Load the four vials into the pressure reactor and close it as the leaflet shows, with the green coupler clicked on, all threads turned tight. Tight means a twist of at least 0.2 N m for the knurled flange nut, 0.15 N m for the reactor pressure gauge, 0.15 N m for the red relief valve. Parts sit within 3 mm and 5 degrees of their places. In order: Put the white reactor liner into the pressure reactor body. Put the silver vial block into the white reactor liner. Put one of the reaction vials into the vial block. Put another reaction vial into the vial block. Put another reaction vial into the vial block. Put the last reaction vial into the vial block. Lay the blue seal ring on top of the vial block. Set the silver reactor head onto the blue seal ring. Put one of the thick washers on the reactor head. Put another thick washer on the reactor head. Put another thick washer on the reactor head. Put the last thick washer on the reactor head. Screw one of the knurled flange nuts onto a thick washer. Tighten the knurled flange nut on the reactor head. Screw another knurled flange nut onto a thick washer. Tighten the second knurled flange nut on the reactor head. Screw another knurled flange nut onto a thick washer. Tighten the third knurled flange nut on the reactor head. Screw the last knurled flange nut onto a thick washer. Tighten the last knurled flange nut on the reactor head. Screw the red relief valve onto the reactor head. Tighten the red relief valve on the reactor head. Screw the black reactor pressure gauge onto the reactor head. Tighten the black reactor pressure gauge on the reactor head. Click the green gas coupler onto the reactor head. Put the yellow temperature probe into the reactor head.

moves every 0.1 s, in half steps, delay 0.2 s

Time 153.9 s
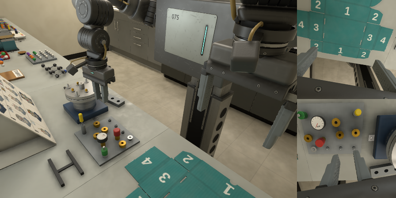C532 R465593394499600500419499559027e433498438 L538550314500600500435500576110e600467319

R594518443499504499500
R572534458499504499500
R547556473
R521582489
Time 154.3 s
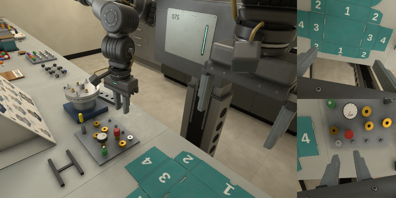C532 R484597382500600500421500561027e445501422 L538551314500600500435500576110e600467319

R506596497500500500500
R499584501
R499556501
R500528500
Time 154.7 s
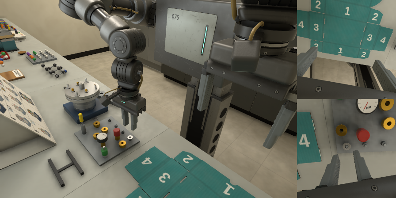C532 R487614381500600501421500562027e447515416 L538551314500600500435500576110e600467319

hold
hold
hold
hold
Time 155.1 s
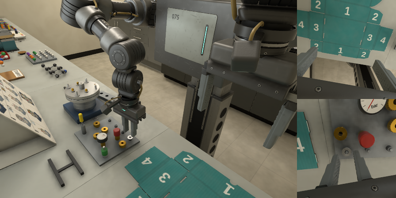C532 R487618381500600500421500562027e446518415 L538550314500600500435500576110e600467319

R500512500
R500524500
R500530503
R500528500
R500518500e504508496
